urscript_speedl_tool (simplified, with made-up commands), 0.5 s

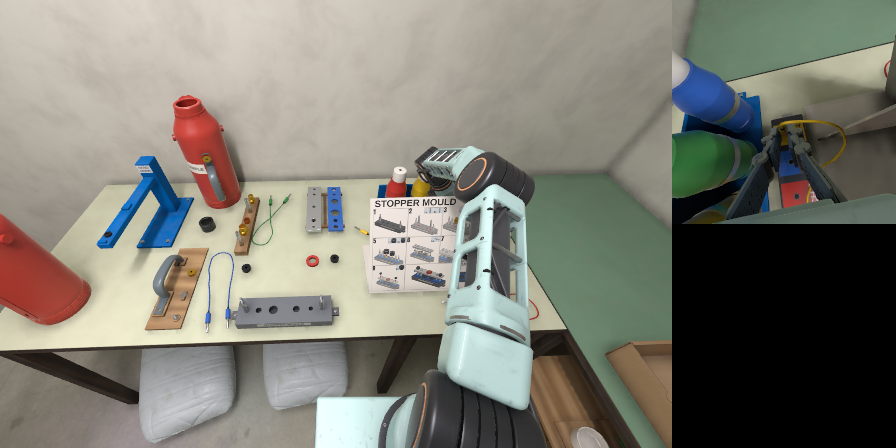R 432 690 688, 57 82 5, 9 0 -100, 13. Base. Head 0 47. Camera 782, 0 73 68, 100 0 0

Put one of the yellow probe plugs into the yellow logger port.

speedl(in_tool([-0.015, 0.000, 0.021, 0.00, 0.00, 0.00]), a=5)
rq_move(255)
set_base([0.000, 0.000, 0.000])
set_head([0.00, 0.00])
